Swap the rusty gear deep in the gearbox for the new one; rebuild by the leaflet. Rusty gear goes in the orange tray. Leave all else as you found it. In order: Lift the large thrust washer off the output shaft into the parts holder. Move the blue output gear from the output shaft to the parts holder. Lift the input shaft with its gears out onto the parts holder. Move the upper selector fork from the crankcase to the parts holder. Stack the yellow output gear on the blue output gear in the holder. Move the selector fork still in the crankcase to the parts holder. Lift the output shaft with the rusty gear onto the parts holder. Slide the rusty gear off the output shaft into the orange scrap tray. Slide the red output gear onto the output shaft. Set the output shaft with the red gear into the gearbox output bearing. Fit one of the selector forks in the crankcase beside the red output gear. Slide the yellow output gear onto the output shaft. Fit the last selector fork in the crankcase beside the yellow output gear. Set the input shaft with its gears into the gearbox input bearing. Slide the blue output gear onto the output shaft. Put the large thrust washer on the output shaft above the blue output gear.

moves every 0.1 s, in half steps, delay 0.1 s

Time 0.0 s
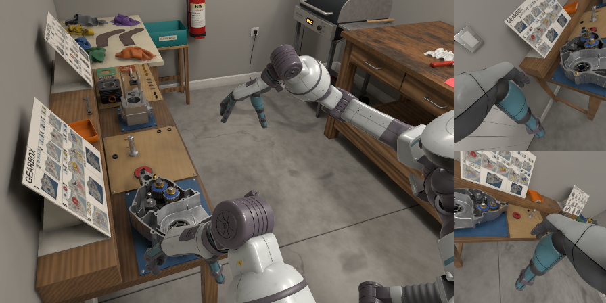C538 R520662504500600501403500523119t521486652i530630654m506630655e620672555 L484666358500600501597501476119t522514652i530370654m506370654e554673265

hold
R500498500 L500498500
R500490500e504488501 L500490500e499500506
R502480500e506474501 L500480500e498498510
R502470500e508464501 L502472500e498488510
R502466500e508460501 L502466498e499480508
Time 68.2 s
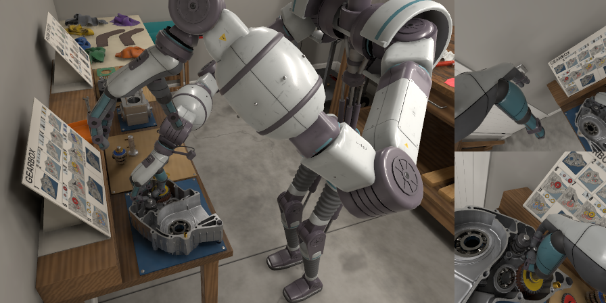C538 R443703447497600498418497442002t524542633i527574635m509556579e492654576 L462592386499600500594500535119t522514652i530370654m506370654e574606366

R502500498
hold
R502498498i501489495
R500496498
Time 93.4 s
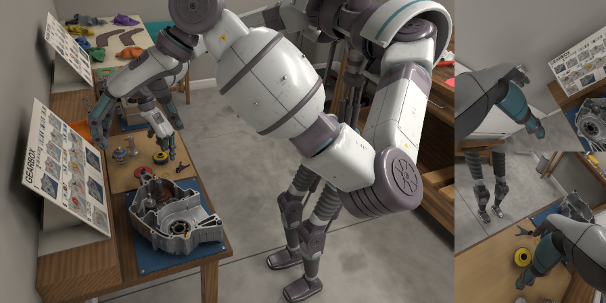C538 R441702518483597518570525433082t521488652i522627653m508554593e485626616 L462592386499600500594500535119t522514652i530370654m506370654e574606366

R501432486t500510501i500491501e486470498
R501432472500504498500t500511500i500491500
R502446458498510500500t500511500i500490500
R501468460496520499500t500511500i500490500
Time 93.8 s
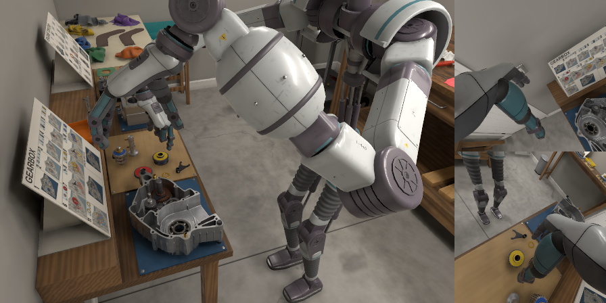C538 R441689515483597518570525433064t522500654i522615655m508554593e483621616 L462591386499600500594501535119t522514652i530370654m506370654e574606366

R499484471496530499500t500510500i500490500
R500492476494534499500t500510500i500489500
R501494474492536501500t500510500i500489500
R500494465492536501500t500510500i500489500
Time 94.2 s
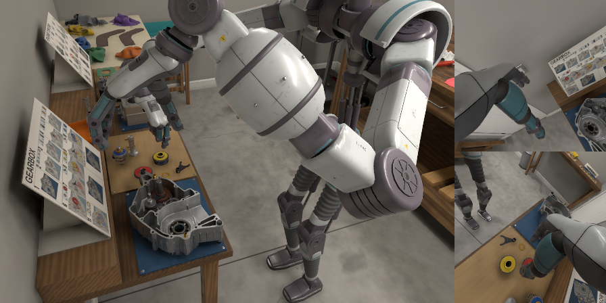C538 R441684507487597518556522420043t522514653i522601655m508554593e482622614 L462592386499600500594500535119t522514652i530370654m506370654e574606366

R499496459492536501500t500509500i501490500
R501498451492534501500t500509500i501490500
R501500451492534501500t500509500i501490500e500506490
R503500450492536501500t500510500i500496500e498506489
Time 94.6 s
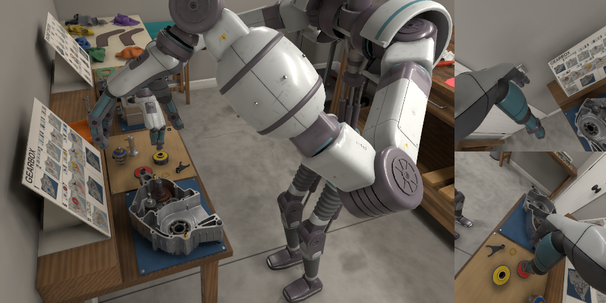C538 R442683498492598515530517406023t521527653i523586655m508554593e483624613 L462592386499600500594500535119t522514652i530370654m506370654e574606366

R501498451492536501500t500504500i500496500
R503502452494534501500t500504500
R501500451494534501500t500505499i500494499m500500499
R501498449492536501500t500501500i500499500m500501500
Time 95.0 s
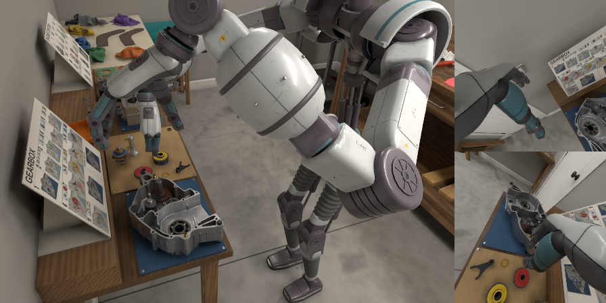C538 R442683487496599513505513401013t522534654i523581655m508554593e482626609 L462592386499600500594500535119t522514652i530370654m506370654e574606366

R503500450492536501500t499500500
R503500450492536501500t500499500m500500501
R501500451494536501500
R503500452494536501500
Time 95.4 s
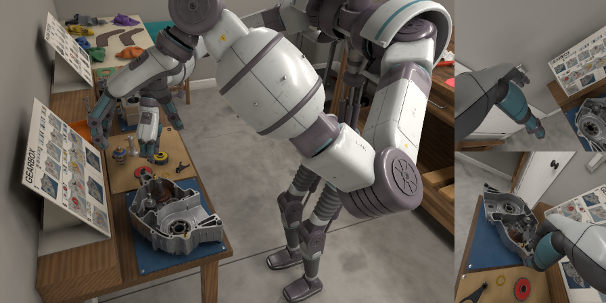C538 R442683478498600509482508402012t521535653i523581655m508555593e482629606 L462592386499600500594500535119t522514652i530370654m506370654e574606366

R503500452493534503500
R503502452493534503500
R501500451494536501500
R503500452494536501500e503520462
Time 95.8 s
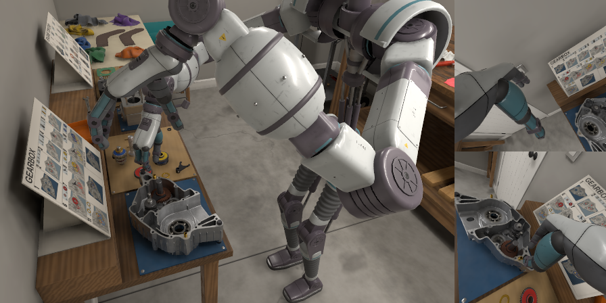C538 R443683466500600504454503411011t522535653i523581655m508554593e482635597 L462592386499600500594500535119t522514652i530370654m506370654e574606366

R504502456494536501500e505522462
R502504464494536501500e506526467
R503508470494536501500e510530469
R502506476493534503500
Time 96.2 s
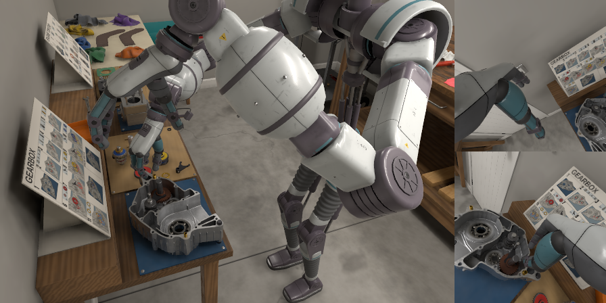C538 R443683458501600499435500424011t522535653i523581655m508554593e483638591 L462592386499600500594500535119t522514652i530370654m506370654e574606366

R502506478493534503500
R501520474496524501500
R502534464498512500500
R502548464
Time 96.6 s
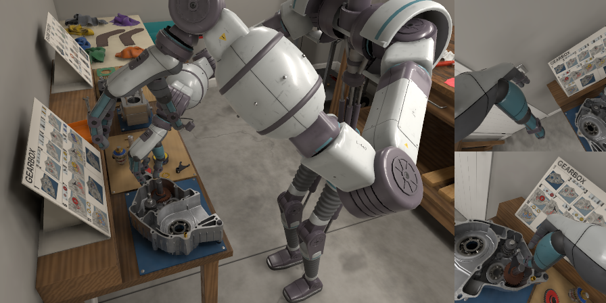C538 R443686451500600494419496441011t522535653i523581655m508554593e486645582 L462592386499600500594500535119t522514652i530370654m506370654e574606366

R501560472
R501560486e513518486
R501548496500500502500e509514496
R500526502
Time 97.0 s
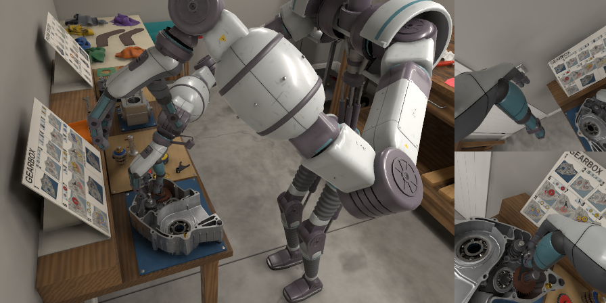C538 R444696446500600495419497442011t522535653i523581655m508554593e488649578 L462592386500600500594500535119t522514652i530370654m506370654e574606366

hold
hold
hold
R500502500
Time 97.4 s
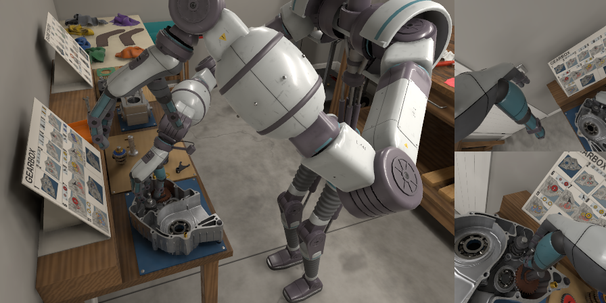C538 R444699447499600494419496442011t522535653i523581655m508554593e489650579 L462591386499600500594501535119t522514652i530370654m506370654e574606366

R498504500
R498508500502502500500
R498510500
R500512498
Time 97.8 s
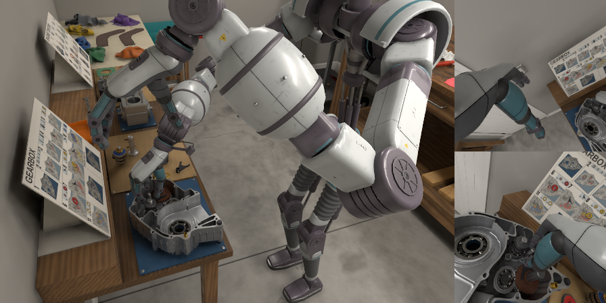C538 R443700446499600495418496442011t522535653i523581655m508554593e489650578 L462592386499600500594500535119t522514652i530370654m506370654e574606366

R500510500
R500510500
R500508500
R500510500
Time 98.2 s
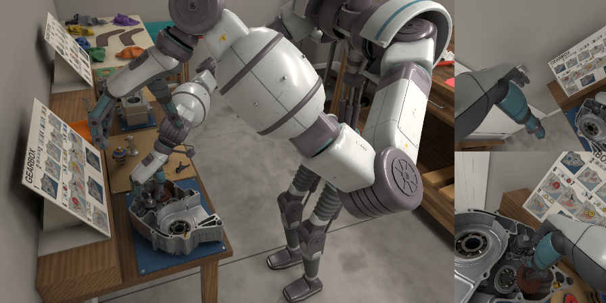C538 R443703446499600495418497443011t522535653i523581655m508554593e489651578 L462592386499600500594500535119t522514652i530370654m506370654e574606366

hold
R500500500
hold
hold
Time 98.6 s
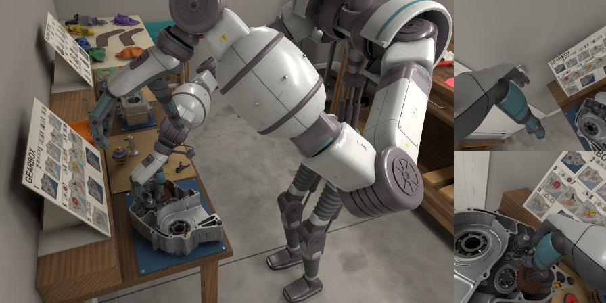C538 R443703446499600496418497443011t522536653i523581655m508554593e490651578 L462592386499600500594500535119t522514652i530370654m506370654e574606366

hold
hold
hold
hold
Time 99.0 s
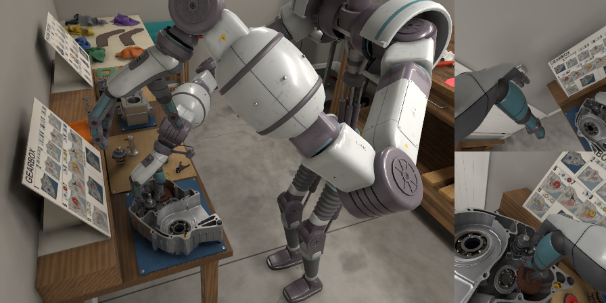C538 R443703446499600495418497443012t522535653i523581655m508554593e490651578 L462592386499600500594500535119t522514652i530370654m506370654e574606366

Rt500501500i500499500
Rt500505500i501495500
hold
R500502500t500504500i500495500
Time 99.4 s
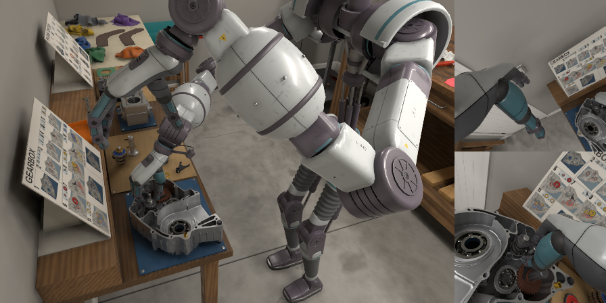C538 R443703446499600495418497443006t522539653i524577655m508554593e490651578 L462592386499600500594500535119t522514652i530370654m506370654e574606366

Rt500504500i500495500
Ri500495500
Rt499500500i500499500
Rt500506498i501493498m500500498
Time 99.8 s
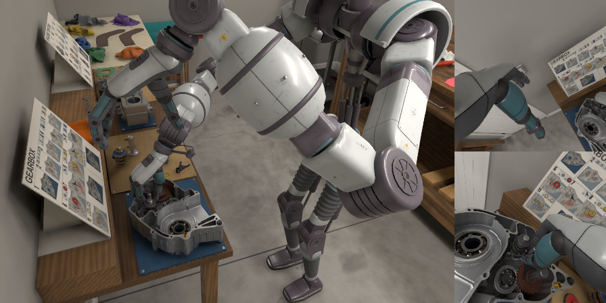C538 R443703446499600495418497443003t522540654i524574656m508554593e490651578 L462592386499600500594500535119t522514652i530370654m506370654e574606366

Rt501513496i502487495m500499496
Rt502518494i503483493
Ri503484494m500500496
Ri503483495m500500496
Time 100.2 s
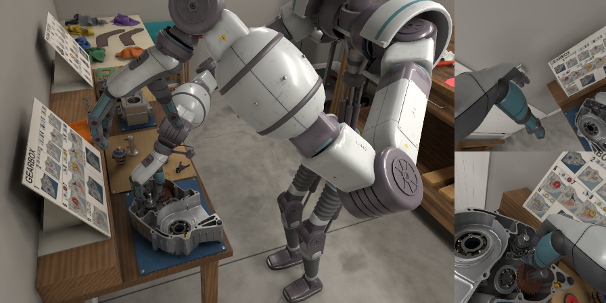C538 R443703446499600495418497443001t521542653i524573654m508553589e490651578 L462592386499600500594500535119t522514652i530370654m506370654e574606366

Ri503483494m500500496
Rt502516495m500500496
hold
Rm501500496
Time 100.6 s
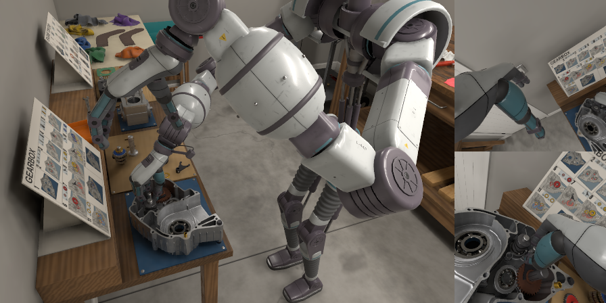C538 R443703446499600495418497443001t521542653i525573655m508554584e490651578 L462592386499600500594500535119t522514652i530370654m506370654e574606366

hold
Rm500501497
R500500500
R498500500500498500500
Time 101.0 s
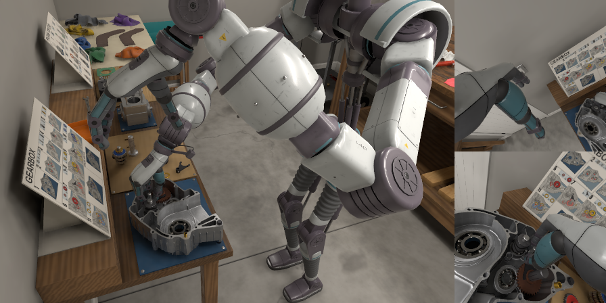C538 R443703446499600495418497443001t521542653i525573655m509555580e490651578 L462592386499600500594500535119t522514652i530370654m506370654e574606366

R498498500m500501499
R500496500
R500494500
R500492500
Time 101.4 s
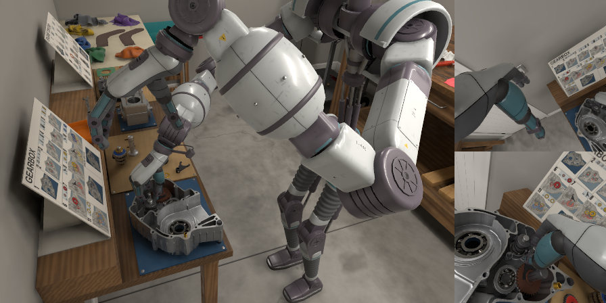C538 R443703446499600495419497442002t521542653i525573655m509556579e489651578 L462592386499600500594500535119t522514652i530370654m506370654e574606366

R500492500
R500494500
hold
hold
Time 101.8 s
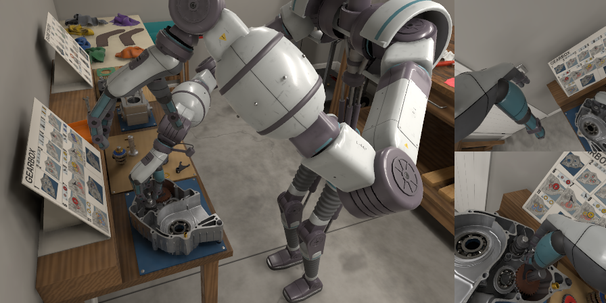C538 R443701446499600495419497442002t521542653i525573655m509556579e489651578 L462592386499600500594500535119t522514652i530370654m506370654e574606366

hold
R500484500
R500470500
R498460500t503517495i502484494
R500460500
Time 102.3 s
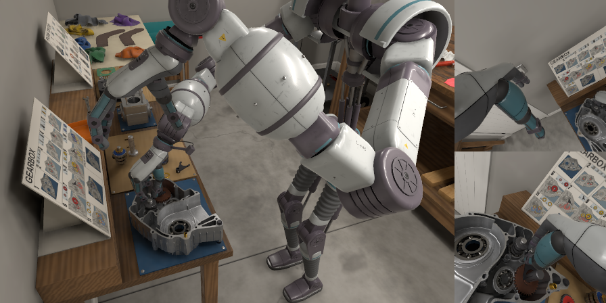C538 R443698446499600495419496442002t521542653i525572655m509556579e488650578 L462592386499600500594500535119t522514652i530370654m506370654e574606366

R500458500
R500458500e487480504
R499458508e486480508
R498460520e490482521
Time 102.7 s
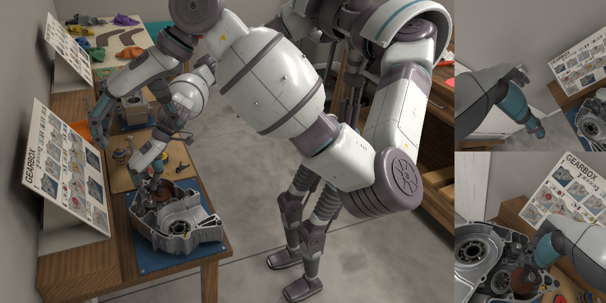C538 R443690446499600495419496442002t522542653i524572655m509556579e486647578 L462592386499600500594500535119t522514652i530370654m506370654e574606366

R494478554e499488553
R490496588e507492585
R486508609e514492604
R486510613e517490607
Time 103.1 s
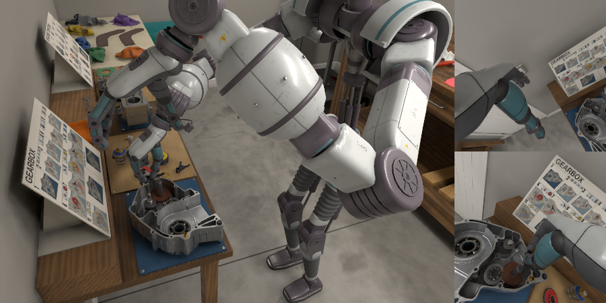C538 R442685460499600495419496442002t522542653i524572655m509556579e487644594 L462592386499600501594500535119t522514652i530370654m506370654e574606366

R484506613e521482607
R488510612e526480606
R486506609e528476603
R488508612e531472601
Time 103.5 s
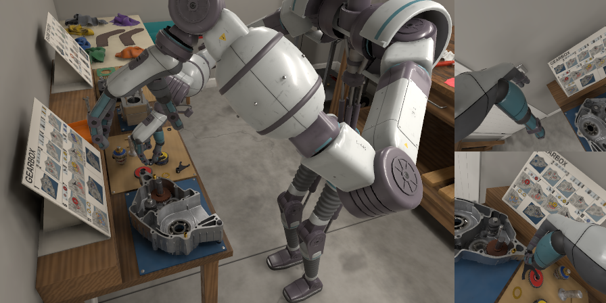C538 R439687483499600495419496442002t522542653i524572655m509556579e492640616 L462592386499600500594501535119t522514652i530370654m506370654e574606366

R486506613e533466599
R486510613e536464596
R486508611e538462592
R486508611e541458589
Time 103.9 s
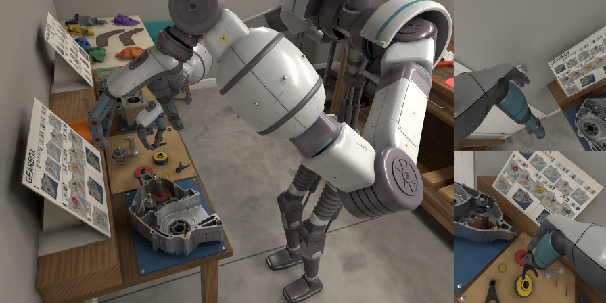C538 R437688504499600495419496442002t522542653i524572655m509556579e497634631 L462592386499600500594500535119t522514652i530370654m506370654e574606366

R486506611e542452585
R486506611e545450579
R488510612498500500500e546448573
R486510609e545448567
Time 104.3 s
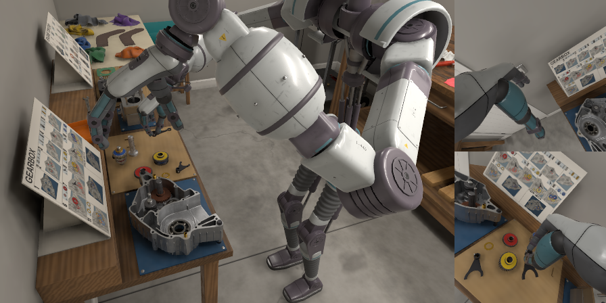C538 R434690530499600495419496442002t522542653i524572655m509556579e509622653 L462592386499600500594500535119t522514652i530370654m506370654e574606366

R488522598e537458553
R489532581
R493550560
R495560540
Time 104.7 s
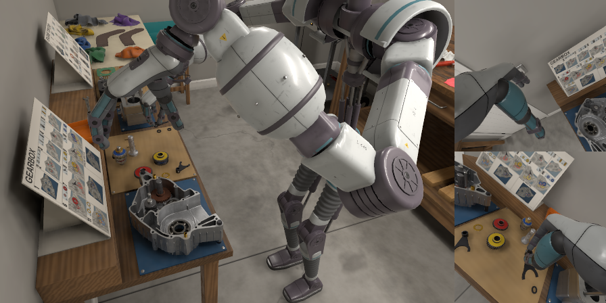C538 R431695550499600494419496442002t522542653i524572655m509556579e516615662 L462592386499600500594500535119t522514652i530370654m506370654e574606366

R496570522
R498570510
R499560504
R500546502502502500500
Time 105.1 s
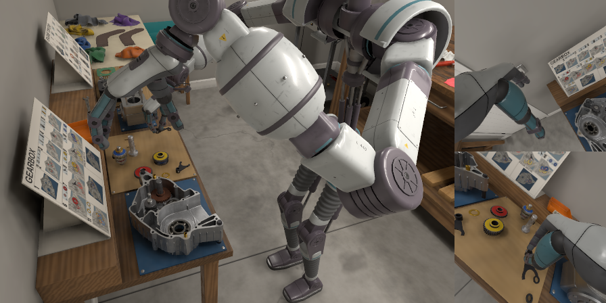C538 R431708554500600494419496442002t522542653i524572655m509556579e516619661 L462592386499600500594500535119t522514652i530370654m506370654e574606366

R500524498
hold
R500500500
hold
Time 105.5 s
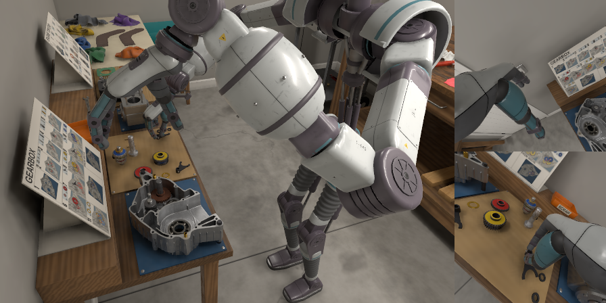C538 R431714554499600495418497443002t522542653i524572655m509556579e517622659 L462592386499600500594501535119t522514652i530370654m506370654e574606366

hold
R500502500500498500500
R500508500
R500510500
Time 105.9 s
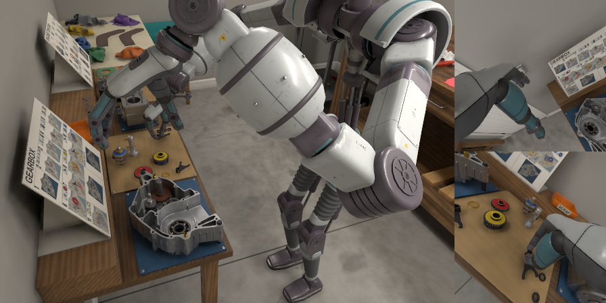C538 R431715554499600495419496442002t522542653i524572655m509556579e517623659 L462592386499600500594500535119t522514652i530370654m506370654e574606366

R500512500
R500510500
R500510500
R500510500
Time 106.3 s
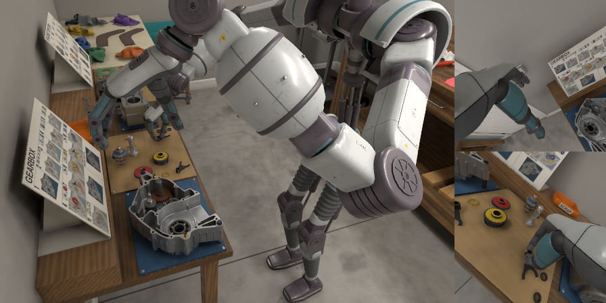C538 R431717554499600495419497442002t522542653i524572655m509556579e516623659 L462592386499600500594500535119t522514652i530370654m506370654e574606366

R500510500
R500500500
hold
hold
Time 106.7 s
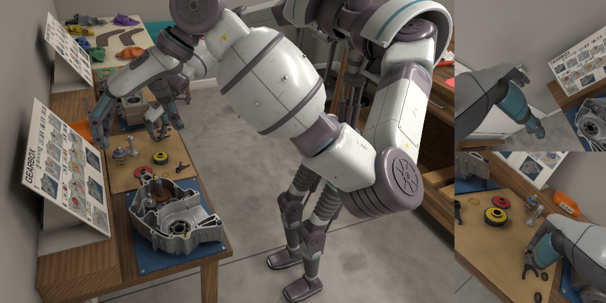C538 R431717554500600495419497442002t522542653i524573655m509556579e516624658 L462592386499600500594500535119t522514652i530370654m506370654e574606366

R500500500
hold
hold
Rt502511497i501489497
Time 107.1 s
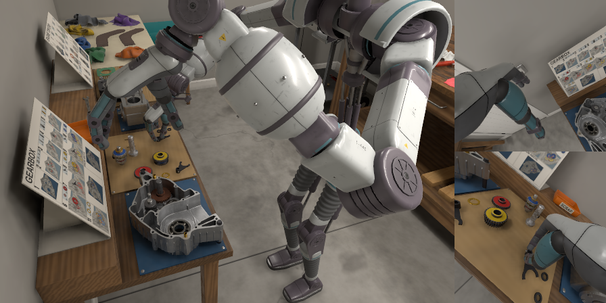C538 R431717554500600495419497442002t522542653i524573655m509556579e516624658 L462592386499600500594500535119t522514652i530370654m506370654e574606366

Rt500503499i500497499
Rt500499500i500501500
hold
Rt500499500
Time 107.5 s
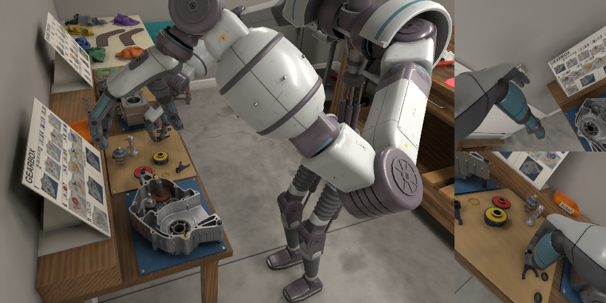C538 R431717554500600495419497442004t522541653i524575655m509556579e516624658 L462592386499600500594500535119t522514652i530370654m506370654e574606366

Rt500499500i500500499
Rt500496500i499503500
Rt500492500i499508500m500498504
Rt500492500m500497506
Rt500493500m500499509
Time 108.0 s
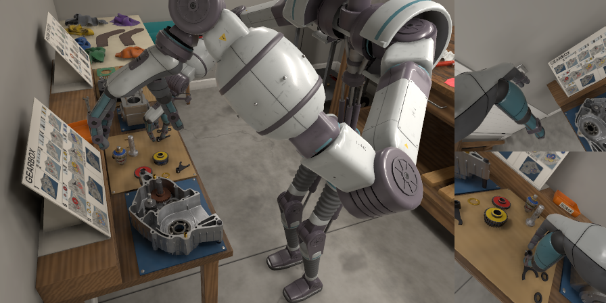C538 R431717554499600495419497442012t521535653i523580655m509554581e516624658 L462592386499600500594500535119t522514652i530370654m506370654e574606366

Ri500501500
Rm500501505
R500496500
R500486500t500500501m500500503
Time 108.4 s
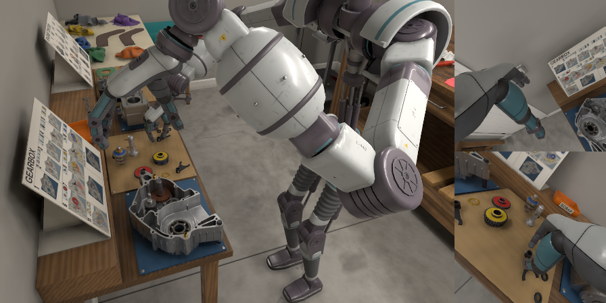C538 R431717554499600495419497442018t521530653i523583655m509554590e517624659 L462592386499600500594500535119t522514652i530370654m506370654e574606366

R500472500t500502501m500500503
R500456500t500503500
R500448500t500503500
R500454500
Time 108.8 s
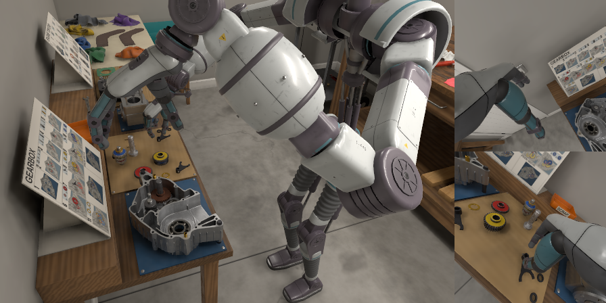C538 R431709554499600495419496442015t521533653i523583655m509554593e517620660 L462592386499600500594500535119t522514652i530370654m506370654e574606366

R502470498
R500486500
hold
hold
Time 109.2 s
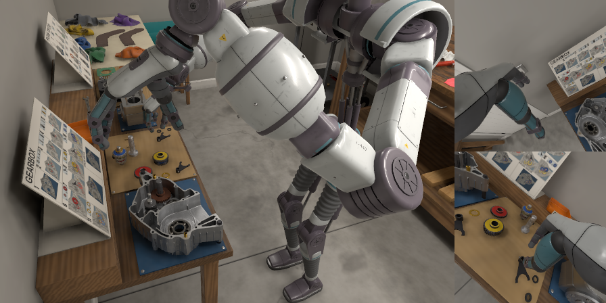C538 R431705554499600495419497442014t521534653i523583655m509554593e517618661 L462592386499600500594500535119t522514652i530370654m506370654e574606366

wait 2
Rt500493501i499509502
Rt499477502i498525502
Rt500463501i499535500
Rt501463497i500534496
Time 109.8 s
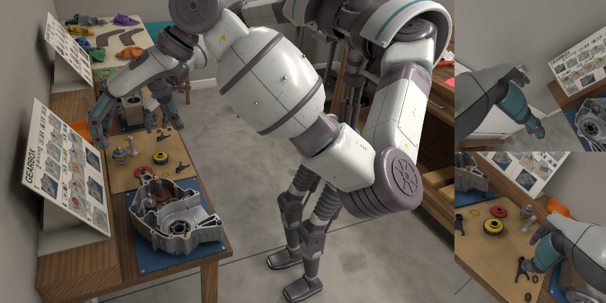C538 R431705554499600495419497442050t521511656i521609657m509554593e517618661 L462592386499600500594500535119t522514652i530370654m506370654e574606366

Rt501475496i501521496
Ri500510497
Ri500503499
hold
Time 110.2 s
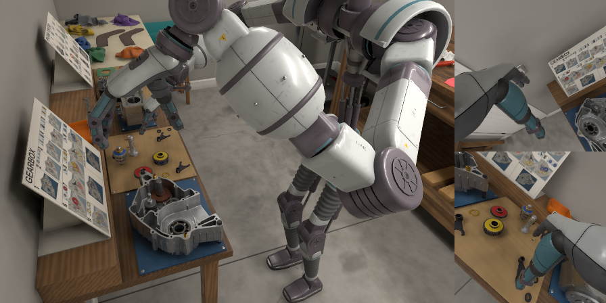C538 R431705554499600495419497442085t522486652i522629653m509554593e517618661 L462592386499600500594500535119t522514652i530370654m506370654e574606366

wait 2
R500484500t500507502i500497501
R500464498t500511502i500494502
R501438494t500513501i500491502
R503424484t500511500i500490501
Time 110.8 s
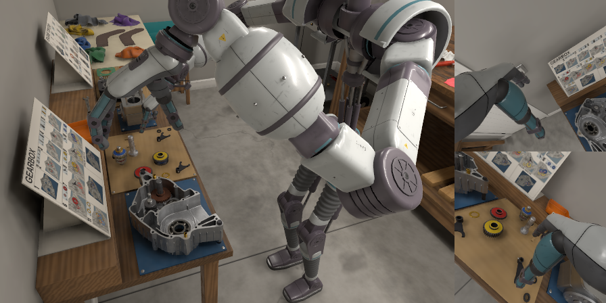C538 R431700554499600495419496442074t522495654i522625654m509554593e517615662 L462592386499600500594500535119t522514652i530370654m506370654e574606366

R507426461500502500500t499509500i499490500
R511440437500504500500t499509499i499491499
R516466413502506500500t500509499i500491500e465530459
R519482398502508500500t500509494i500491497
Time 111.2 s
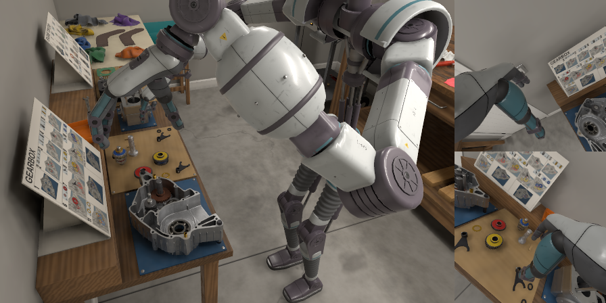C538 R432687546499600495418496443056t521506653i521612655m509554593e515615661 L462592386499600500594500535119t522514652i530370654m506370654e574606366

R522494390502510500500t502510487i501490492
R522498388502510502500t502510484i502490487
R520500390502508502500t502506488i503491484
R520498390500508502500t501506492i502492489e457554413
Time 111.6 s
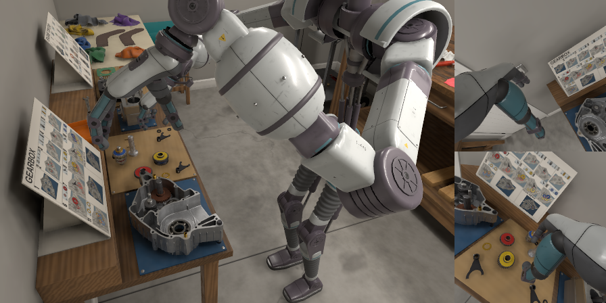C538 R437684521498600496414496449033t523522638i523596643m509554593e503630642 L462592386500600500594500535119t522514652i530370654m506370654e574606366

R522498390500508502500t500508497i501491495e458548407
R522500390502508502500t500510498i501491499e463548402
R520498390502508502500i501495500e466546396
R522498390502508502500t500505500i500495500e469540393
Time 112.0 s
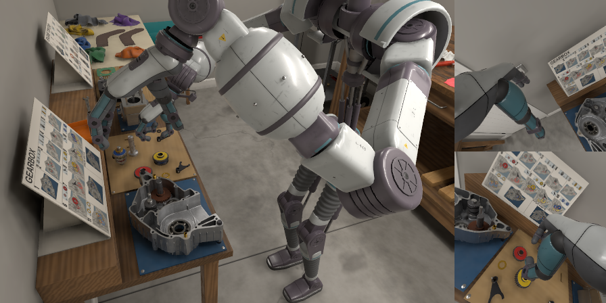C538 R441684499496600497411495455017t524531633i525584635m509554593e495640622 L462591386499600500594500535119t522514652i530370654m506370654e573606366

R524502390502508500500t501500500i500497500e473538391
R520498390502508502500t501500500e478532388
R520500392502508502500t500502500i500499500e481526389
R522504398500508502500t500500499i501498499e487524394
